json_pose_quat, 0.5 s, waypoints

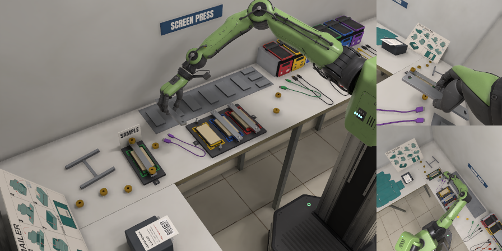R 533 -529 149, 21 12 -97, 98 1 22, 18, tips 15 31 124, 24 64 125, 6 65 125, -10 42 56. Base. Camera 1041 432 1128, -37 -61 -70, -85 53 -1
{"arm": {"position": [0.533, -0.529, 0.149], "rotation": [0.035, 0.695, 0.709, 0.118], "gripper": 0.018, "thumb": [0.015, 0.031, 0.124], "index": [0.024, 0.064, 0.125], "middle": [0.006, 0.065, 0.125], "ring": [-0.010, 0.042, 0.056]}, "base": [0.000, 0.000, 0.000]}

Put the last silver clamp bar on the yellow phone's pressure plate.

{"arm": {"position": [0.534, -0.528, 0.149], "rotation": [0.034, 0.695, 0.708, 0.117], "gripper": 0.004, "thumb": [0.018, 0.057, 0.114], "index": [0.022, 0.050, 0.120], "middle": [0.006, 0.051, 0.119]}, "base": [-0.092, 0.000, -0.002]}
